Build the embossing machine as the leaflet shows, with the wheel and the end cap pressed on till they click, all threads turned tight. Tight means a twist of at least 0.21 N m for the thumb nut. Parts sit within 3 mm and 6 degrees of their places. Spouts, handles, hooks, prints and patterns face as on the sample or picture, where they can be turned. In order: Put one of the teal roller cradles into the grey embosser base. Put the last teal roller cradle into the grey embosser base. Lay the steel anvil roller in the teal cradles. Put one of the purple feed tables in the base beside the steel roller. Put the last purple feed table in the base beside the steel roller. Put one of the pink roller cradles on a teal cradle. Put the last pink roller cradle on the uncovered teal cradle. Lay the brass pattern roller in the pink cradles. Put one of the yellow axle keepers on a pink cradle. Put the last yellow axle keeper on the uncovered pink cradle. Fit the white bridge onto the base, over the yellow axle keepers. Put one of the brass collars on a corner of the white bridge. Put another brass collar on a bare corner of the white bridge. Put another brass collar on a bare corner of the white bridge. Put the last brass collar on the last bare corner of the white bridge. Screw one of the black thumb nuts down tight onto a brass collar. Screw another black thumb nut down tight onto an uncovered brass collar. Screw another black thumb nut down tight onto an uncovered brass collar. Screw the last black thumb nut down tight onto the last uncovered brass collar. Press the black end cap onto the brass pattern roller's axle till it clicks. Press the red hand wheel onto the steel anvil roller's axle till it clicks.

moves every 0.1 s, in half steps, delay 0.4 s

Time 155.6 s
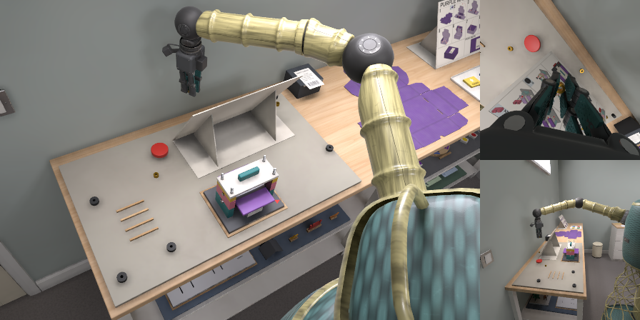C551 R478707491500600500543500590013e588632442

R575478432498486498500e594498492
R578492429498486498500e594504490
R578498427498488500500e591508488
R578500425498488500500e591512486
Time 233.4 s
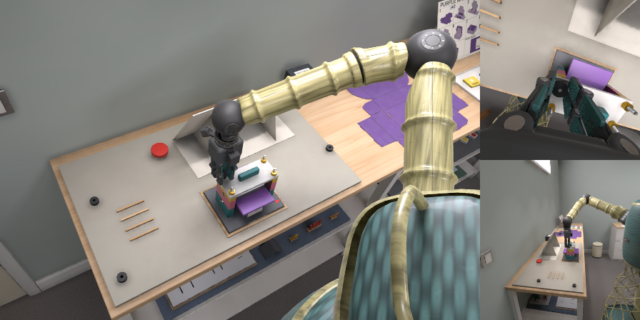C551 R508728422500600500588500548024e618625439

R500498500500600500500e492482495
R500498500500592500500
R500498500500578500500e494484495
R500498500500546500500
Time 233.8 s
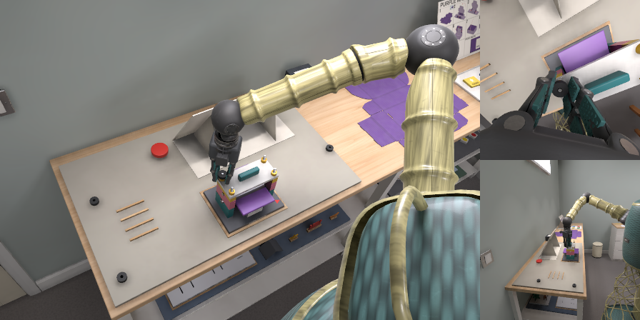C551 R508728422500600500596500473024e617621437

R500498500500516500500
hold
hold
R500498500500486500510
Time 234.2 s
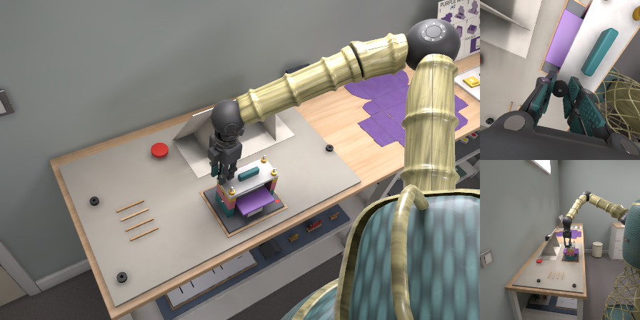C551 R508728422500600500562500421024e615617436

R500498500500468500509
R500498500500438500500e508516505
R500498498500412500500
R500500498500400500500e509522507
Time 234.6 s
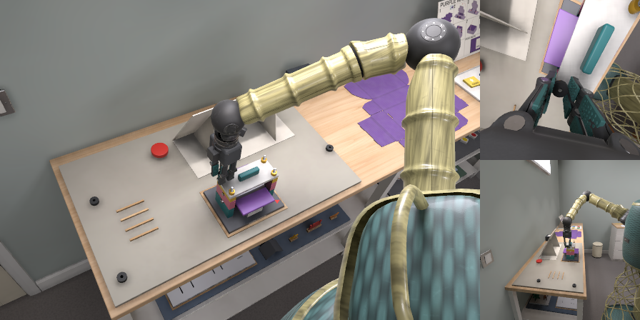C551 R508728422500600500560500420024e615617436

R498500498500396500500
R500502498500396500500e509522507
R500500500500398500500e509522507
R500500500500398500500e506520505
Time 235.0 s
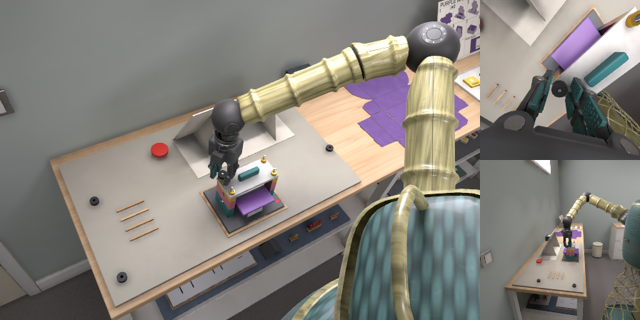C551 R508728422500600500592500461033e616619437

R500500500500396500500e506518505
R498498498500396500500
R500498498500398500500e504514504
R500500498500398500500e506520505
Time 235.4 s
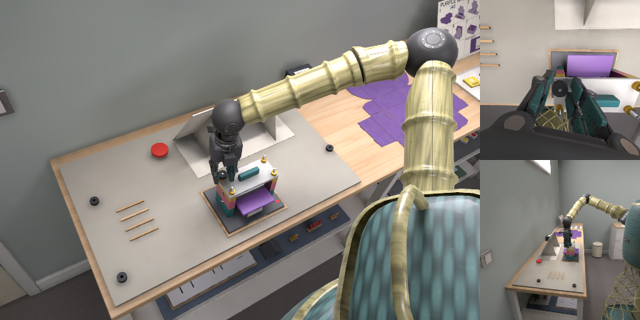C551 R508728422500600500593500537033e618624438

R500500498500398500500
R500500500500396500500e502514504
R498500498500396500500
R500500498500398500500e504514504
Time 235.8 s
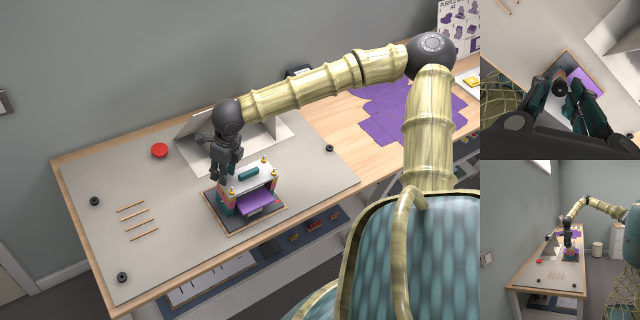C551 R508728422500600500539501592033e619627439

R500498500500398500500
R500500500500398500500e506514503
R498500498500396502500
R500500498500396500500e504514504
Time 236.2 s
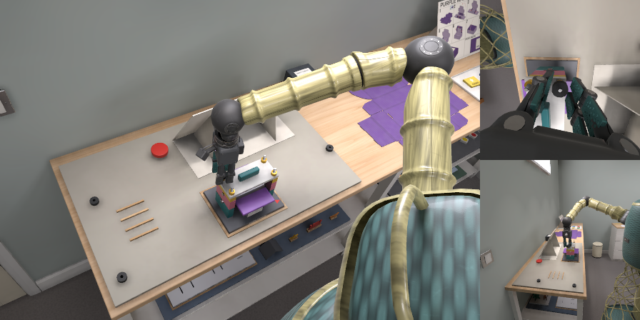C551 R508728422500600499463501593033e620630440

R500498498500398500500
R500500500500398500500e504512504
R500500500500396500500
R500500498500396500500e500510502
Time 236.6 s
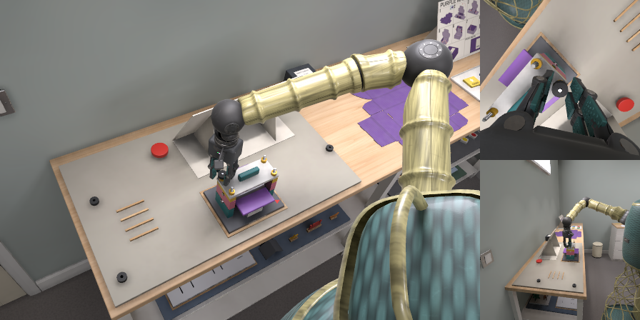C551 R508728422500600499408500540033e621633441

R498500498500398500500
R498500498500398500500e506512503
R500498500500400500500
R502500500500408500500e504510502
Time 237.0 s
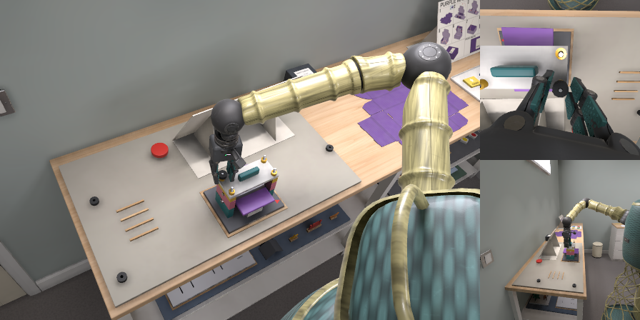C551 R508728422500600500407500463033e621635441

R500500500500422500500
R500500498500454500500
hold
hold
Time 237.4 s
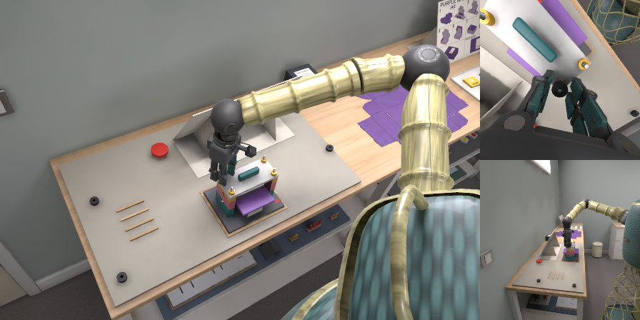C551 R508728422500600500458500409033e622637442

hold
R498500500500516500480
R498500500500538500500e500500500
R500500498500566500500
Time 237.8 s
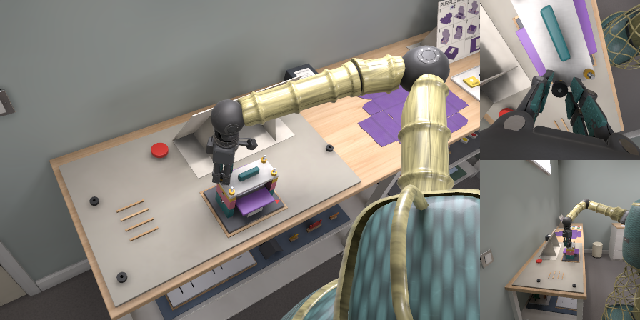C551 R508728422500600500485500401033e622638442

R500498498500590500500e498494498
R500498498500600500500
R500498498500602500500e498492498
R500498498500602500500
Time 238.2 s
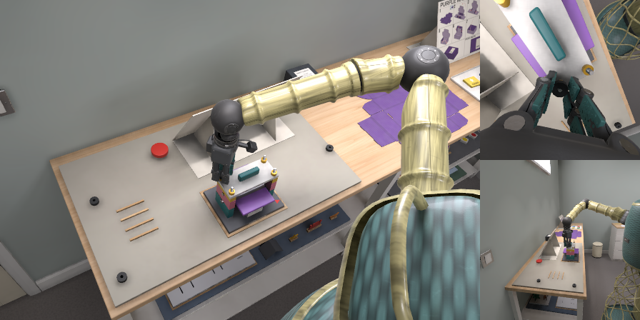C551 R508728422500600500466500406024e622638442

R500498498500602500500e498494498
R500498498500602500500
R500498498500602500500e498492498
R500498498500602500500
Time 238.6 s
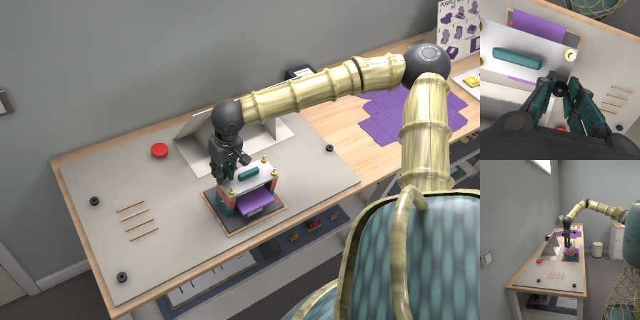C551 R508728422500600499411500455024e621636441

R500498498500602500500e494490497
R500498498500602500500
R500498498500602500500e494490497
R500498498500602500500
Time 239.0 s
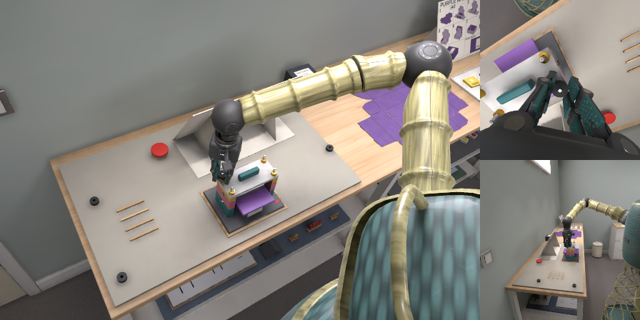C551 R508728422500600500405500530024e621634441

R500498500500602500500e496488496
R500498500500602500500e498494498
R500498500500602500500
R500498500500602500500e496486496
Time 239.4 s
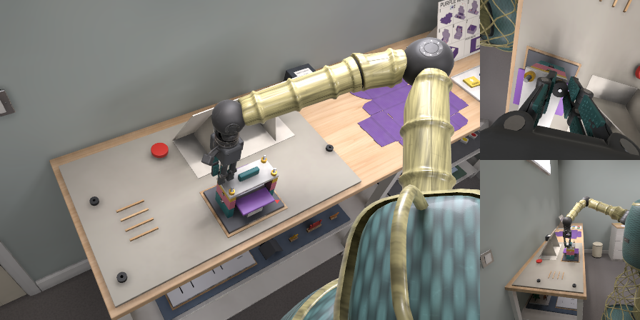C551 R508728422499600500453500588024e620631440

R500498500500602500500
R500498500500600500500e496488496
R500498500500590500500
R500498500500580500500
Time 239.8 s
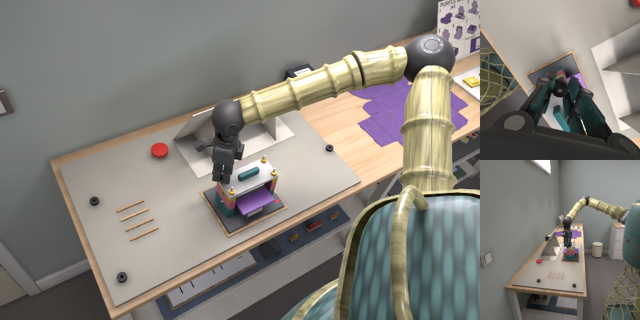C551 R508728422499600500528500596024e619629440

R500498500500568500500e496490496
R500498500500558500500
R500498500500554500500
R500498500500552500500e498492498
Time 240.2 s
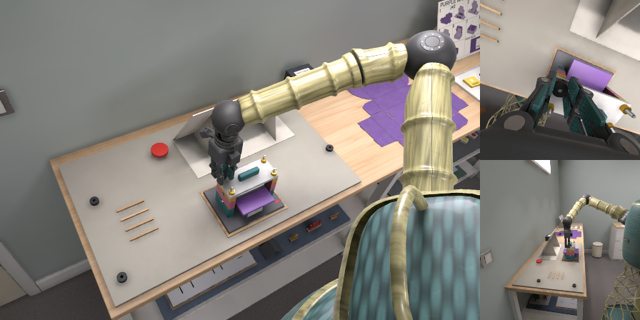C551 R508729422500600500584500554024e618626439

R500498500500552500500
R500498500500552500500
R500498500500554500500e496492496
R500498500500550500500
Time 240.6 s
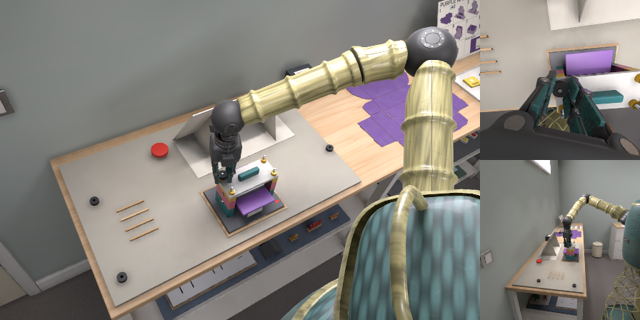C551 R508729422500600500599500513023e617623438

R500498500500538500500
R500498500500526500500
R500498500500520500500
R500498500502520500500e500500500
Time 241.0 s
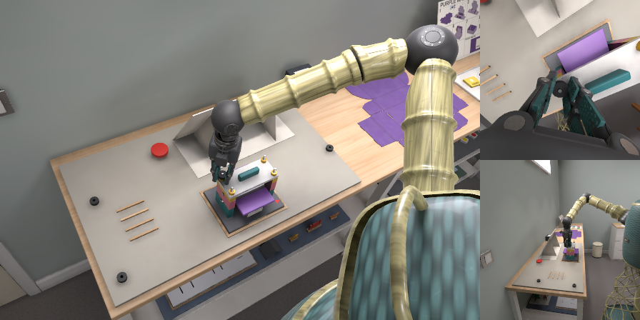C551 R508729422500600500597500474023e617622437

R500500500500494500500
hold
hold
hold
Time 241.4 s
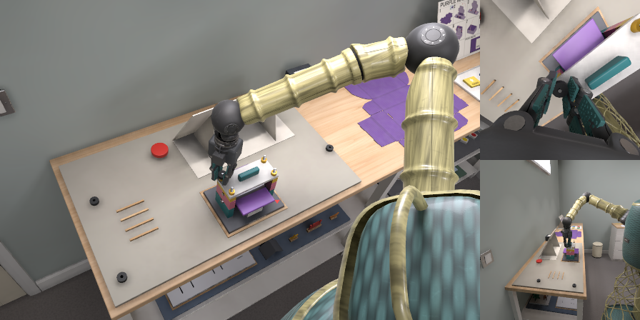C551 R508729422500600500590500457022e616620437

hold
R500500500500496500511
hold
R500500500500498500500
hold
R500494498
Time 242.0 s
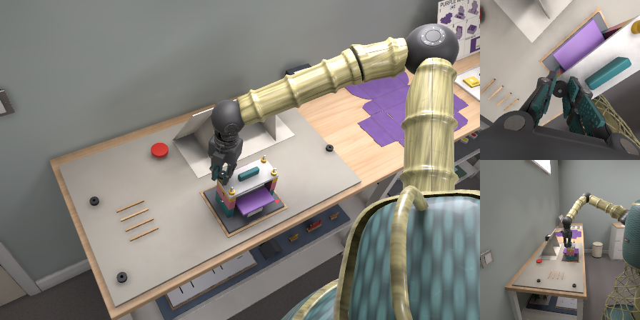C551 R508729422500600500592500460022e616621437

R500484498
R506472503500496500507
R519462512500490500500
R536454525500482500500
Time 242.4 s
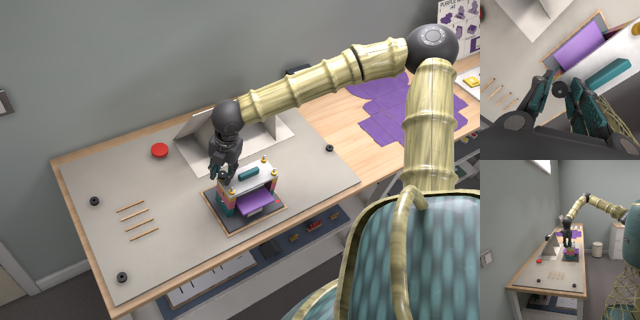C551 R508729423500600500592500461033e616621437

R553450536500474500500e575508486
R562448543500468500500e587518485
R566452547500466500500e587524483
R568460549502464498500e583528483
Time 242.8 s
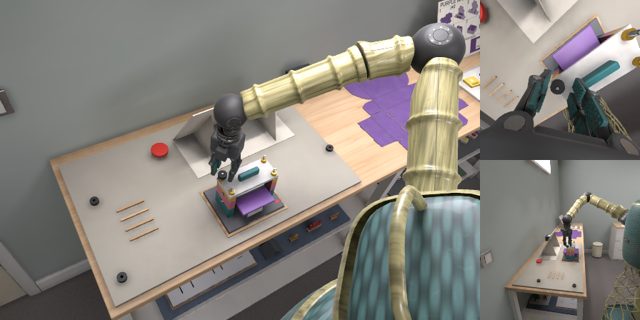C551 R510723424500600500593500464040e620619436

R568472549502464498500e579536483
R568490549500464498500
R570508550500464498500
R572522550502464500500
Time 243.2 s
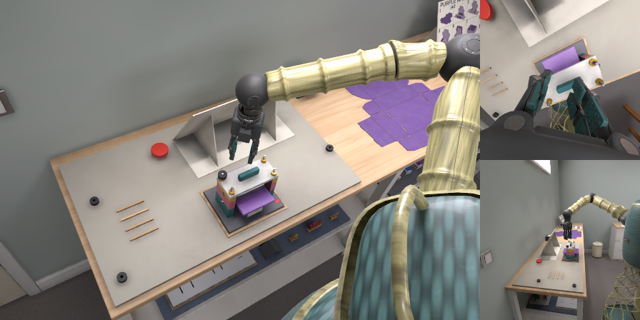C551 R523712433499600499599501486040e639622432

R572534550502466500500
R572544548500466498500e559562483
R572548550500464498500
R572550550502464498500
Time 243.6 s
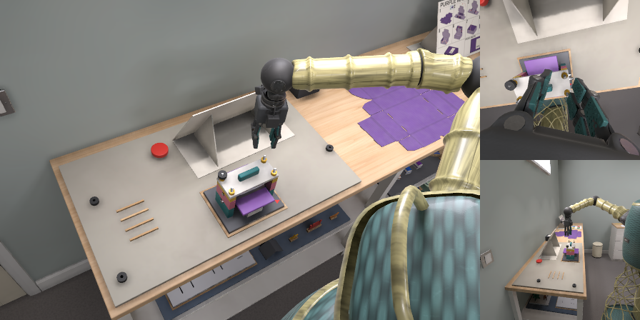C551 R538710444500600499599501514040e656631428

R572548550502466500500
R572546548502466500500
R572548548502464498500
R570548548502464498500
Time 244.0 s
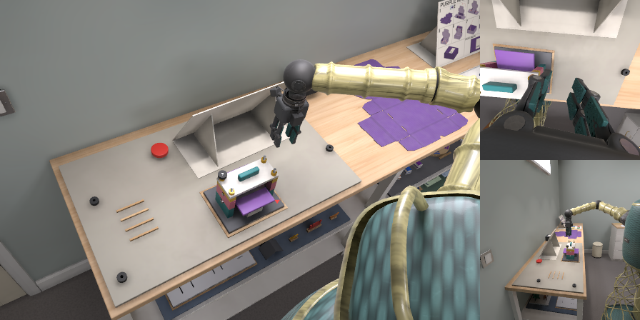C551 R554719455499600499592501540040e670645424

R570548550500466500500
R572546550502466500500
R572546548502464498500
R572546548502464498500
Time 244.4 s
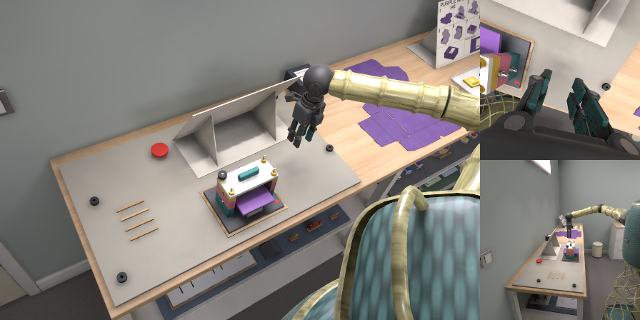C551 R570729466499600500578501563040e680656418

R570546548502466500500
R564542545502468500500
R557536539502472500500
R545532530502478498500
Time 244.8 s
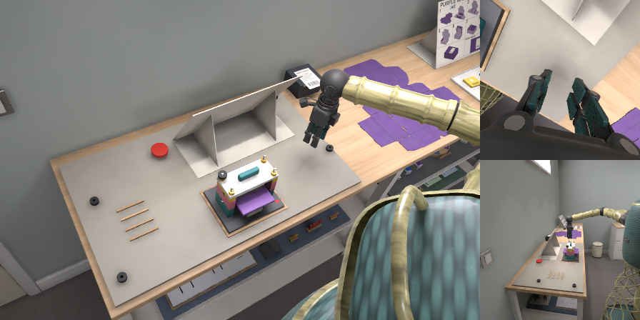C551 R586740477499600500558501581040e687666413

R530532520500484498500
R515526511502490500500
R502518502502496500500
R498508494
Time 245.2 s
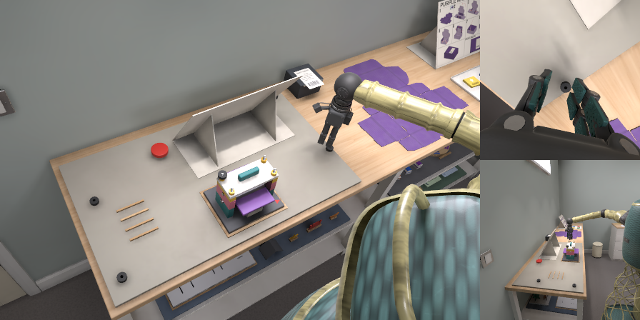C551 R601749487499600500537501593040e691672409

hold
hold
R494496495
hold
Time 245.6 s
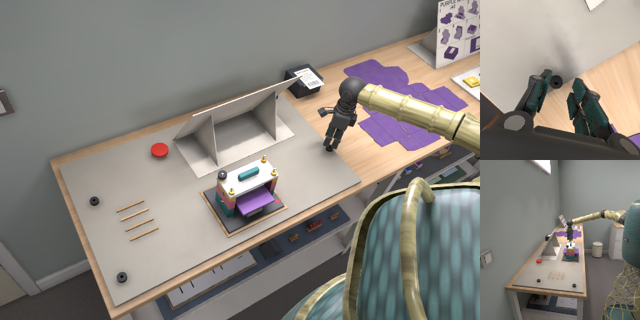C551 R606756491499600499529501596040e691672409

hold
hold
hold
hold
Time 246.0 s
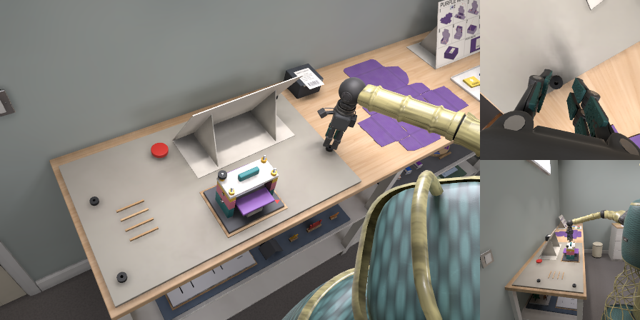C551 R606756491499600500529500596040e691672409

hold
hold
R500504498
hold
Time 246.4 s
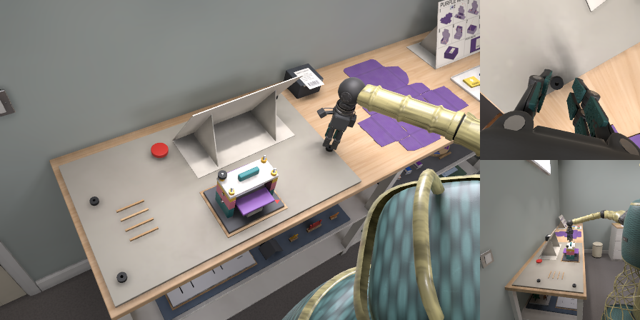C551 R606756491499600500529500596040e691672409

hold
hold
R502510496
R505520494500502500500
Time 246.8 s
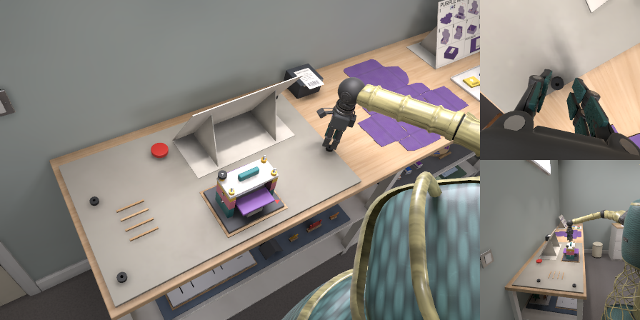C551 R606756490499600500529500596040e691672409

R507530493
R506536496500502500500
R504530498
R502518500
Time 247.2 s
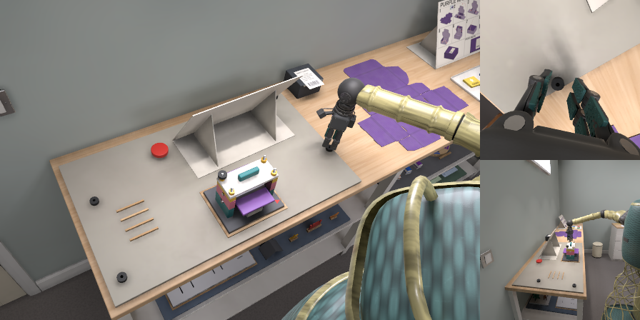C551 R606757490500600500529500596040e691672409

R500510498
hold
hold
R500500500500500500473
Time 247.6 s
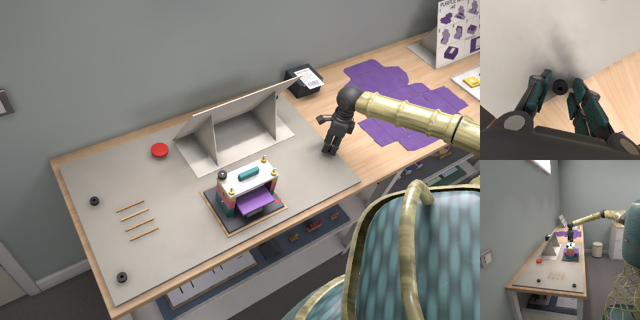C551 R607763489500600500530500595040e691673409

hold
hold
R498498496
R498496496
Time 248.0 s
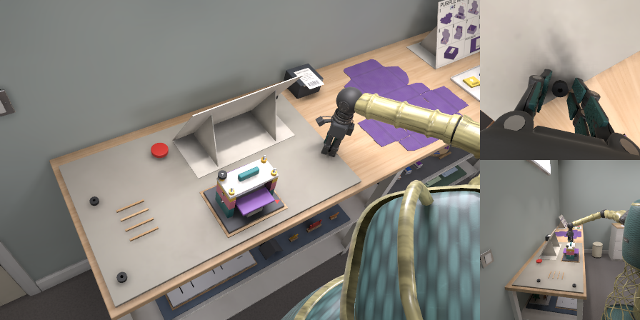C551 R607765489500600500531500595040e691672410

R496488496
R492478495500498500500
R479470484500490500500
R463462471500482500500
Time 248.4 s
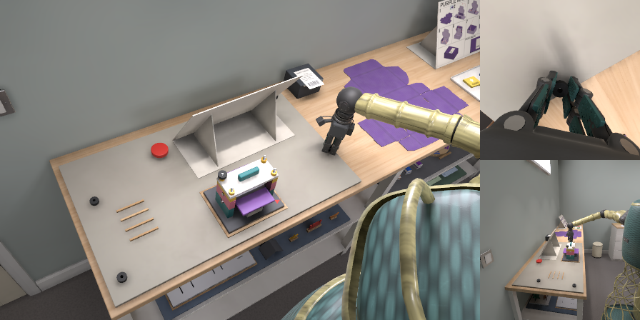C551 R607765489499600500531500595022e691672410

R445454460500474500500
R434448451500468498500
R427444448500464498500
R423442446500462500500
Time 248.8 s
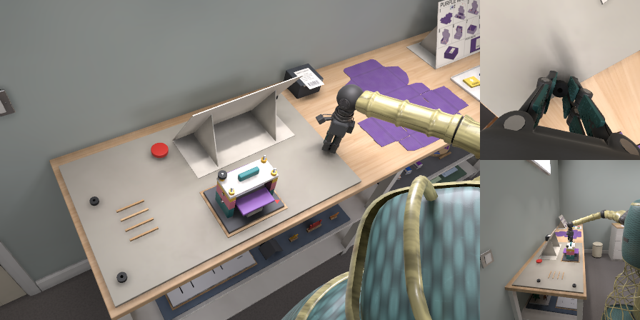C551 R605761488499600500527500596022e691673409

R423442446498462500500
R425442448498464500500
R428444450498464500500
R428444450498464502500e479474516
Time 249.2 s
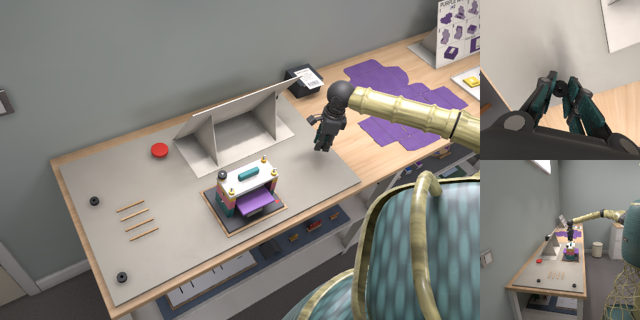C551 R593750479500600500505500600022e689669412

R430444452498464502500
R432448453498462500500
R432450455500462500500
R434456453498464502500
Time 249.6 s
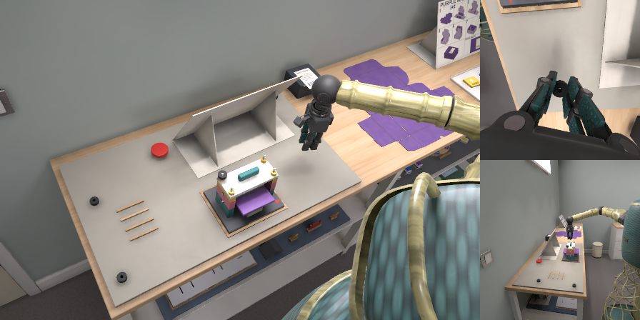C551 R576737467501600500477500597022e682659417

R434468453498464502500
R432480451498466502500e444456525
R430490450500470500500e442462525
R434496453500472500500
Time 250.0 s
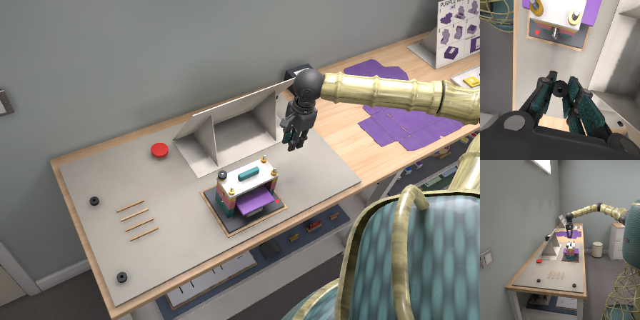C551 R560725456501600501450500587022e674649422

R449502462500478502500
R466508473500486502500
R485514487498492502500
R496514498
